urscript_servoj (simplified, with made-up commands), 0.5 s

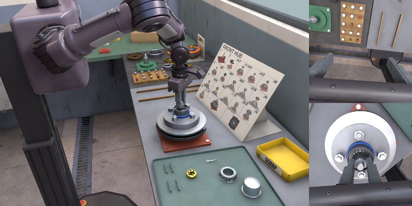R joints 115 25 -127 104 -60 17 31, 459 -113 156, 0 0 -100, -71 -71 0, 23. L joints -7 134 4 105 -72 41 116, 402 435 344, 0 0 -100, 0 -100 0, 110. Torso joints 819. Base. Camera 199 -1010 705, 15 85 -50, 98 -21 -7
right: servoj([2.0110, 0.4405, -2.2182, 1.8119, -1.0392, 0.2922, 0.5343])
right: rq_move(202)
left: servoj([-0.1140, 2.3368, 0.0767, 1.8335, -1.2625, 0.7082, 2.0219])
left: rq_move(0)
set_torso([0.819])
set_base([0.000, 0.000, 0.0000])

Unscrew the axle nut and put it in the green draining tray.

right: servoj([2.0192, 0.4325, -2.2313, 1.8149, -1.0249, 0.2897, -0.5196])
right: rq_move(221)
left: servoj([-0.1169, 2.3366, 0.0771, 1.8322, -1.2612, 0.7076, 2.0221])
set_base([0.000, 0.000, -0.0001])
